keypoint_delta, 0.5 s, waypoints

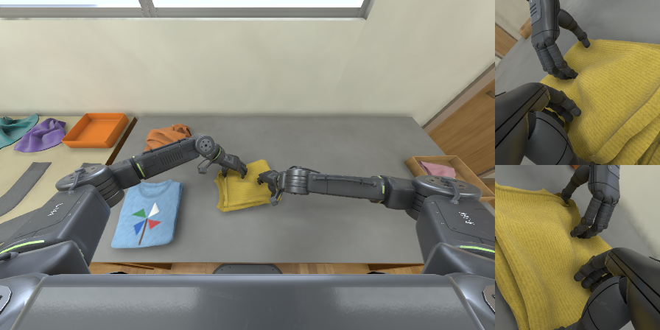R 75 587 303, 0 100 0, -59 1 81, 60, tips 13 3 104, 18 76 105, 3 75 105, -10 76 102, -23 78 91. L -57 584 362, 0 100 1, -100 0 3, 61, tips 13 -3 104, 18 -75 105, 4 -77 105, -11 -76 102, -23 -75 92. Base. Head 0 54. Camera 1386, 0 81 58, 100 0 0

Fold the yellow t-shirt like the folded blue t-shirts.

R504501522508501513491500486t498504501i500500501m500500500r500497500l500497500 L493502494505500482494500514t500500500i500500500m500504501r500500500l499497499 B500500500
